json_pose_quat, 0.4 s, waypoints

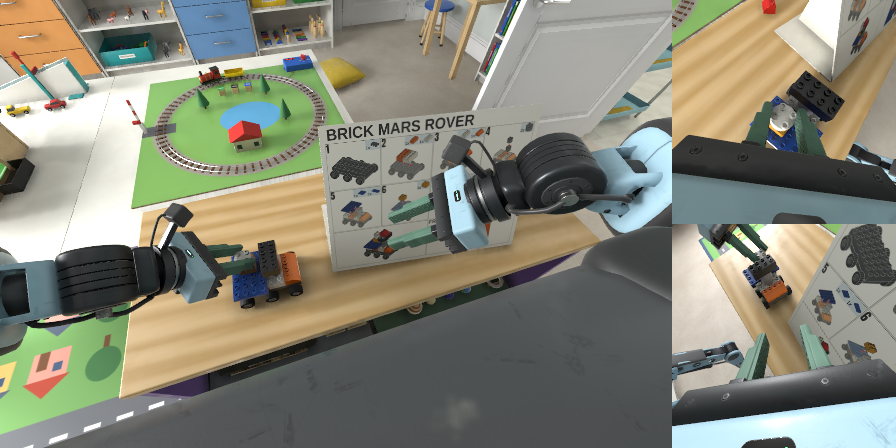R 378 -188 186, 30 67 -68, 91 -42 -1, 41. L 455 76 101, 33 -64 -69, -89 -45 -1, 30. Base. Camera 179 -22 545, 54 -17 -82, -30 -95 0
{"right": {"position": [0.378, -0.188, 0.186], "rotation": [0.219, -0.772, -0.492, -0.336], "gripper": 0.041}, "left": {"position": [0.455, 0.076, 0.101], "rotation": [0.201, 0.785, -0.482, 0.335], "gripper": 0.030}, "base": [0.000, 0.000, 0.000]}

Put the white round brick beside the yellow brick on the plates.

{"right": {"position": [0.379, -0.188, 0.185], "rotation": [0.219, -0.773, -0.492, -0.335]}, "left": {"position": [0.455, 0.075, 0.101], "rotation": [0.202, 0.788, -0.481, 0.328], "gripper": 0.041}}
